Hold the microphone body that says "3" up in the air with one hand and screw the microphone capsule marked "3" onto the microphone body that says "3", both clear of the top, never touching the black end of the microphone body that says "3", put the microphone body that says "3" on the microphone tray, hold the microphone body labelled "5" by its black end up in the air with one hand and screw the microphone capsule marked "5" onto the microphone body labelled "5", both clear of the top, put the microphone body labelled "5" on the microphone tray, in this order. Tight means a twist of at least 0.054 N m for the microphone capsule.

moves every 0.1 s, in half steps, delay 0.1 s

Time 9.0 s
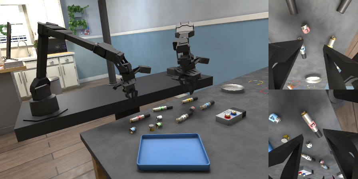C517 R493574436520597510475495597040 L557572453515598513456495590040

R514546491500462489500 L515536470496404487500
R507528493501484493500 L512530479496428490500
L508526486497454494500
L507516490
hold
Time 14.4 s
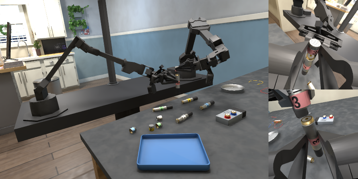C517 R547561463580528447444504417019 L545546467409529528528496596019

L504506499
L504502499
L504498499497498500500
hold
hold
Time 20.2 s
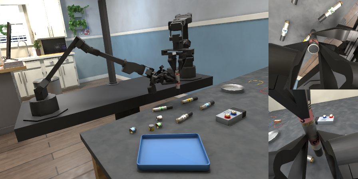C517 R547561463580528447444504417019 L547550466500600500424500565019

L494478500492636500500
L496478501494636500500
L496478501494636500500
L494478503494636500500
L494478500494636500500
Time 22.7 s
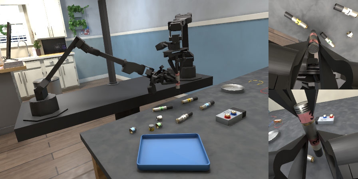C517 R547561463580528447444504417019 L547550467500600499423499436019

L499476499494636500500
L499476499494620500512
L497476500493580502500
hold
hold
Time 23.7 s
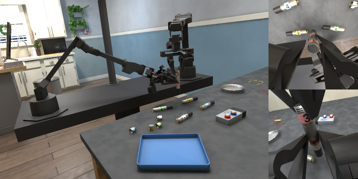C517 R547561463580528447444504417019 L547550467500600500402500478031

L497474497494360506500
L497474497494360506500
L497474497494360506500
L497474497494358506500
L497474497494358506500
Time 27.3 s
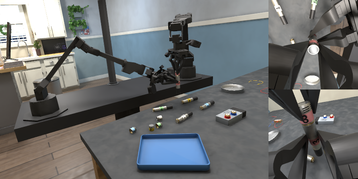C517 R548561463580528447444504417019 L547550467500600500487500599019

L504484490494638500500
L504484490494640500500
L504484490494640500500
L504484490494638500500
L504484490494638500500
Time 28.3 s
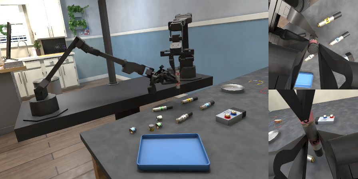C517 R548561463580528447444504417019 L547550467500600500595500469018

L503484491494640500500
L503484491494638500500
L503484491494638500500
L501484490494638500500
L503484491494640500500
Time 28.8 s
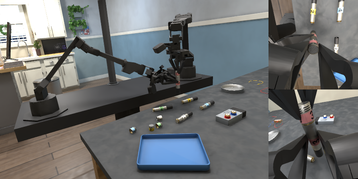C517 R548561463580528447444504417019 L547550466500600500524500403018

L503484491494640500500
L503484491494640500500
L501484493494640500500
L501484493494640500500
L501484493494640500500
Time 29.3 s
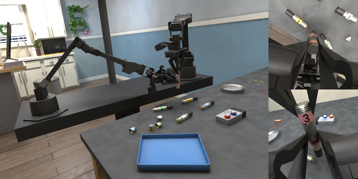C517 R548561463580528447444504417019 L547550466500600500430500429018

L501484493494638500500
L503484494494632500513
L503484494494594500500
L503484494496550501500
L503484494496518501500
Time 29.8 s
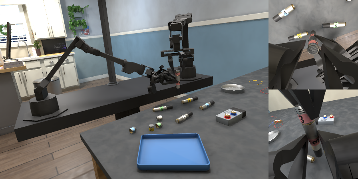C517 R548561463580528447444504417019 L547550466500600499400500509031

L503484494496498501500
L503484494496456501500
L503484494497410503500
L503484494497376503500
L503484494497364503500
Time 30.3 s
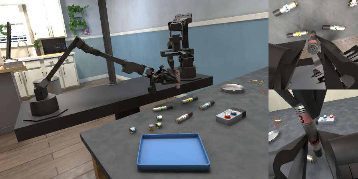C517 R548561463580528447444504417019 L547550466500600500401500484031

L501484493496360504500
L501484493496358504500
L503484491496358504500
L501484493496358504500
L504484493496358504500
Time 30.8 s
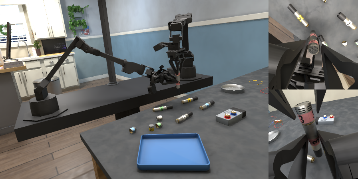C517 R548561463580528447444504417019 L547550466500600500461500408031

L503484491496358504500
L503484494497358503500
L503484494497358503500
L503484494497358503500
L501484493496358504500
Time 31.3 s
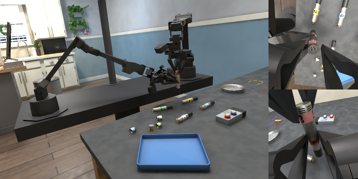C517 R548561463580528447444504417019 L547550466500600500557500418031

L501484493496358504500
L501484493496358504500
L501484493496358504500
L503484491497358503500
L503484491497358503500
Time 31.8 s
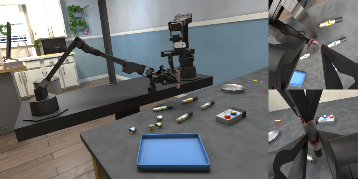C517 R548561463580528447444504417019 L547550466500600500599500516031

L503484491497358503500
L503484491496358504500
L503484491494358503500
L501484493494358503500
L503484494496358504500
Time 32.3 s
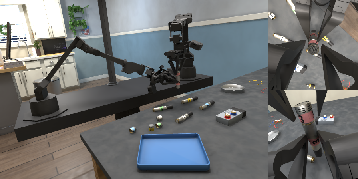C517 R548561463580528447444504417019 L547550466500600500548500588031

L503484494496358504500
L503482494497366503500
L503482494497402503500
hold
hold
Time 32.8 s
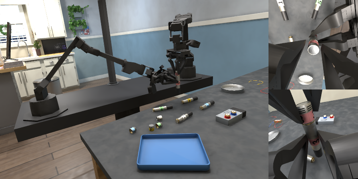C517 R548561463580528447444504417019 L547550466500600500462500592031

hold
L501482493494496503469
hold
hold
hold
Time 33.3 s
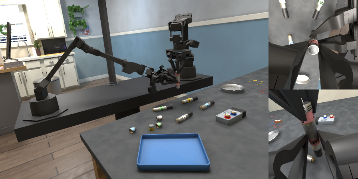C517 R548561463580528447444504417019 L547550466500600500458500591019

L501484493494522500500
L501484493494564500500
L501482493494606500500
L501482493494630500500
L501482493494638500500
L501482493494640500500
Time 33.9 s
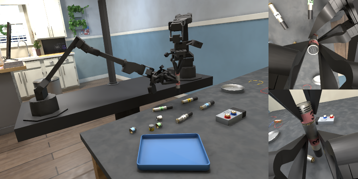C517 R548561463580528447444504417019 L547550466500600500505500600019

L501482493494640500500
L501482493494638500500
L501482493494638500500
L501482493494638500500
L501482493494640500500
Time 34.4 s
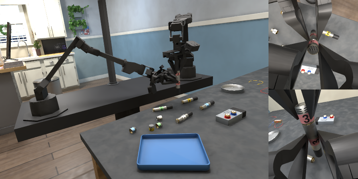C517 R548561463580528447444504417019 L547550466500600500587500549019

L501482493494640500500
L501482493494640500500
L501482493494638500500
L503482494494638500500
L503482494494638500500
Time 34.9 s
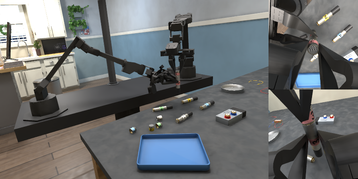C517 R548561463580528447444504417019 L547550466500600500588500452019

L503482494494640500500
L504482493493640499500
L504482493493640499500
L503482491493638499500
L503482491493638499500
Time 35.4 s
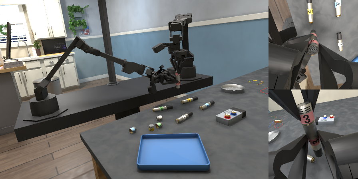C517 R548561463580528447444504417019 L547550466499600500506500400019

L501482493493640499500
L501482493493640499500
L501482493493640499500
L501482493494640500500
L503482494494640500500
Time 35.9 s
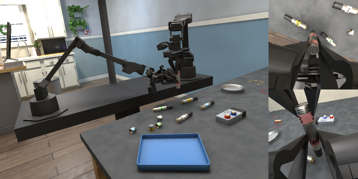C517 R548561463580528447444504417019 L547550466500600500419500441019

L503482494494616500512
L501482493494572500500
hold
hold
L501482493494478503500
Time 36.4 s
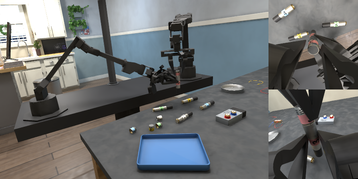C517 R548561463580528447444504417019 L547550466500600500400500508031

L501482493494434503500
L501482493494392503500
L503482494496368504500
L501482496496362504500
L501482496497358503500
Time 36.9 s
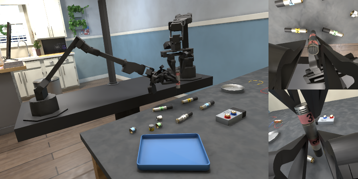C517 R548561463580528447444504417019 L547550466500600500408500462031

L501482496497358503500
L501482496497358503500
L501482493494358503500
L501482493494358503500
L501482493494358503500
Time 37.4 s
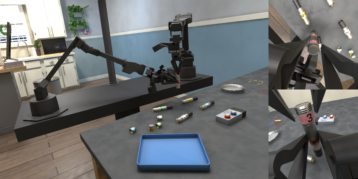C517 R548561463580528447444504417019 L547550466500600500484500401031

L500482494496360504500
L500482494496360504500
L500482494496358504500
L500482494496358504500
L501482496496358504500
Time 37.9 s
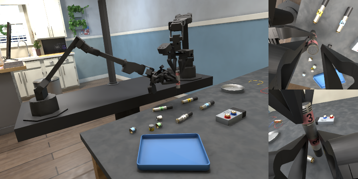C517 R548561463580528447444504417019 L547550466500600500575500434031

L501482496496358504500
L501482496496358504500
L501482496496358504500
L501482496496358504500
L501482496496358504500
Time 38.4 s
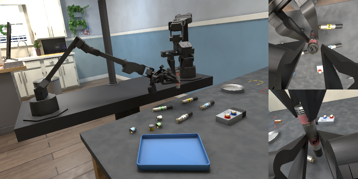C517 R548561463580528447444504417019 L547550466500600500596500529031

L501482496496358504500
L501482496497358503500
L501482496497358503500
L501482496497358503500
L500482494496358504500
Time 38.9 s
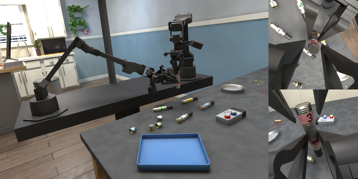C517 R548561463580528447444504417019 L547550466500600500525500597031

L501482493494384503500
L501482493494426503500
hold
hold
L501482496496496501469
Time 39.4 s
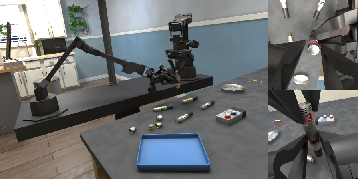C517 R548561463580528447444504417019 L547550466500600500456500590031

hold
hold
hold
hold
hold
L501482493494506503500
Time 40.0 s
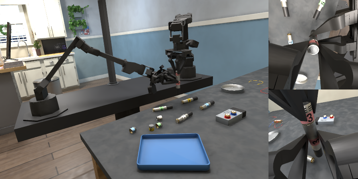C517 R548561463580528447444504417019 L547550466500600500455500589019

L501482493494544500500
L501482493494588500500
L501482493494622500500
L501482493494636500500
L501482493494640500500
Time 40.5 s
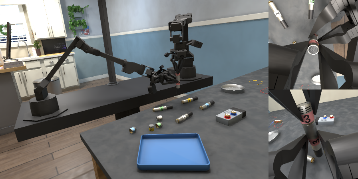C517 R548561463580528447444504417019 L547550466500600500502500600019

L501482493494640500500
L501482493494640500500
L501482493494640500500
L501482493494640500500
L501482493494640500500
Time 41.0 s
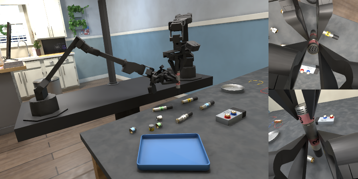C517 R548561463580528447444504417019 L547550466500600500586500551019

L501482493494640500500
L503482494494640500500
L503482494494640500500
L503482494494640500500
L503482494494640500500
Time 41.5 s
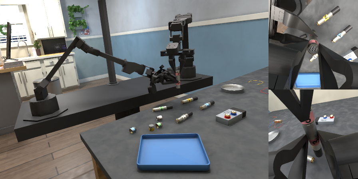C517 R548561463580528447444504417019 L547550466500600500589500453019

L503482494494640500500
L503482494494640500500
L503482494494638500500
L503482494494640500500
L503482494494640500500
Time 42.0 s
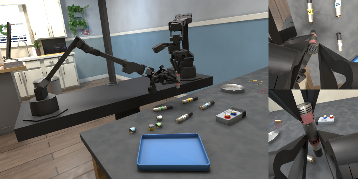C517 R548561463580528447444504417019 L547550466500600500507500400019

L503482494493640499500
L501482493493640499500
L501482493493640499500
L503482494494640500500
L503482494494640500500
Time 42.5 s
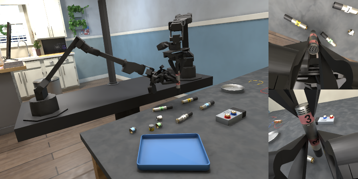C517 R548561463580528447444504417019 L547550466500600500414500450019

L503482494494634500512
L503482494494596500500
L501482493494552500500
hold
L500482494496498501500
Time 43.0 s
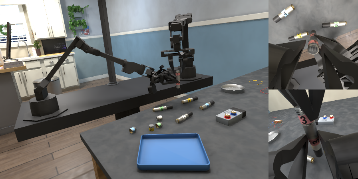C517 R548561463580528447444504417019 L547550466500600500400500509031

L500482494494458503500
L500482494494412503500
L500482494494378503500
L501482496496364504500
L501482496496362504500
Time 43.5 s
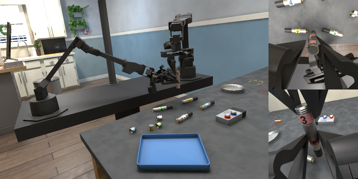C517 R548561463580528447444504417019 L547550466500600500407500462031

L501482496496360504500
L501482496496360504500
L501482496497358503500
L501482496497358503500
L501482496497360503500
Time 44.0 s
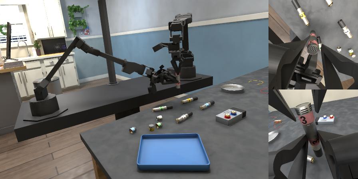C517 R548561463580528447444504417019 L547550466500600500482500402031

L500482494496360504500
L500482494494360503500
L500482494494360503500
L500482494496360504500
L500482494496360504500
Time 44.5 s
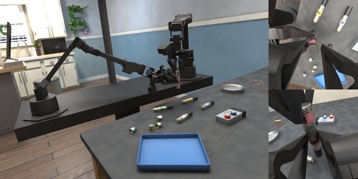C517 R548561463580528447444504417019 L547550466500600500574500433031

L500482494496360504500
L500482494496360504500
L500482494496360504500
L500482494496358504500
L501482496496358504500
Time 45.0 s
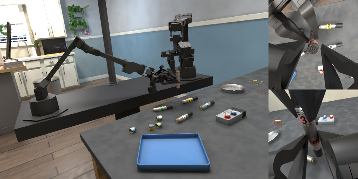C517 R548561463580528447444504417019 L547550466500600500597500526031

L501482496496358504500
L501482496496360504500
L501482496497360503500
L501482496497360503500
L501482496497358503500
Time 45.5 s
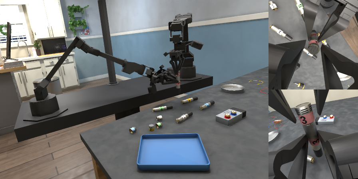C517 R548561463580528447444504417019 L547550466500600500529500596031

L500482494494366503500
L500482494494404503500
hold
hold
L501482496496494501500
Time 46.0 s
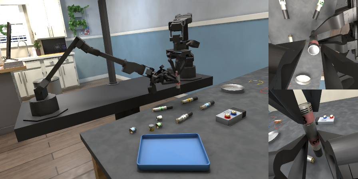C517 R548561463580528447444504417019 L547550466500600500460500591031

hold
hold
L501482496496498501469
hold
hold
hold
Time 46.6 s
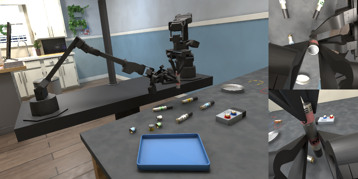C517 R548561463580528447444504417019 L547550466500600500459500591019

L500482494496504501500
L500482494494540500500
L500482494494582500500
L500482494494614500500
L500482494494628500500
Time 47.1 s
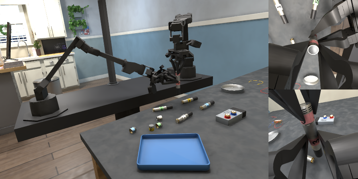C517 R548561463580528447444504417019 L547550466500600500484500599018

L500482494494632500500
L500482494494632500500
L500482494494632500500
L500482494494630500500
L500482494494632500500
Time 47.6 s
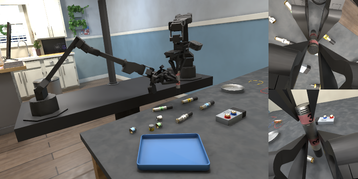C517 R548561463580528447444504417019 L547550466500600500571500571018

L500482494494632500500
L500482494494632500500
L500482494494632500500
L500482494494630500500
L501482496494632500500
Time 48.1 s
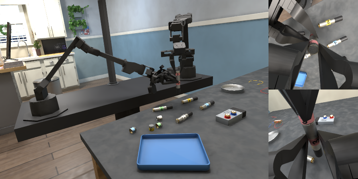C517 R548561463580528447444504417019 L547550466500600500597500474018

L501482496494632500500
L501482496494632500500
L503482494494630500500
L503482494494630500500
L503482494494632500500
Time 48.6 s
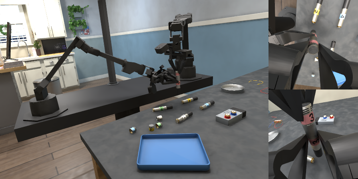C517 R548561463580528447444504417019 L547550466500600500544500410018

L503482494494632500500
L503482494494632500500
L503482494494628500500
L501482493494618500500
L501482493494604500500
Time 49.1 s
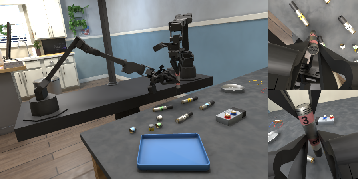C517 R548561463580528447444504417019 L547550466500600500446500416018

L501482493494584500500
L501482493494568500500
L500482494494552500500
L500482494494540500500
L500482494494526503500
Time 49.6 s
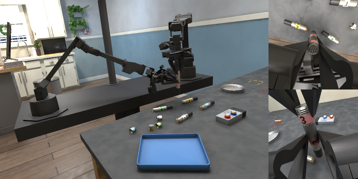C517 R548561463580528447444504417019 L547550466500600500415500448019

hold
hold
L500482494496504501519
hold
hold
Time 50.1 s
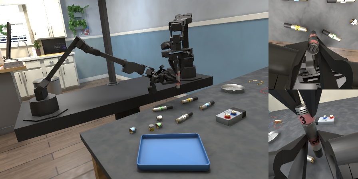C517 R548561463580528447444504417019 L547550466500600500411500455033

L500482494
L500478494493500502500
L500456494492498503500
R504462501 L500432492490492504500
R500454483503502491500 L500414477490468513500
R495448456506504489500 L498406459489442523500
R485450415511510486500 L500418428486418534500
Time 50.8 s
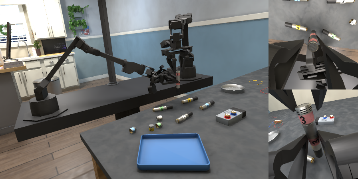C517 R548561463580528447444504417019 L547547466499600500412499452038

R476446373518516484500 L503440402485408538503
R468450343525522483500 L503464391488416536500
R462460332531526483500 L500476394489436528500
R463464335538530481500 L497482414490460519500
R463466341545534480500 L496484438492478511500
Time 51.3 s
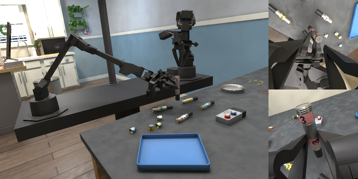C517 R542563443576532443437517425019 L547538450481598489453482414041

R465460346553538477500 L498482462
R468460346559542474500
R467478348568550474500
R470492348576556474500 L504478493
R473496356579558474500
